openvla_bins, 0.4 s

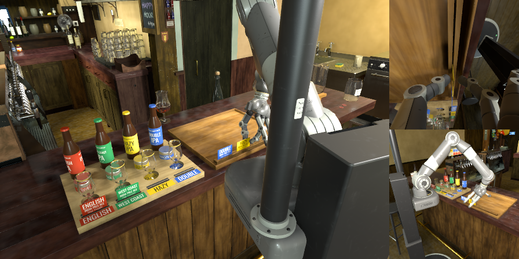R 241 36 1124, -24 96 17, 55 28 -78, 16, tips 0 -21 176, 30 123 159, 0 18 178, -30 124 157. Base. Camera 622, -4 -89 -46

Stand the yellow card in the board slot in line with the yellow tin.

128 128 128 128 128 128 1 128 133 128 128 128 128 128 123 128 128 128 128 128 128 128
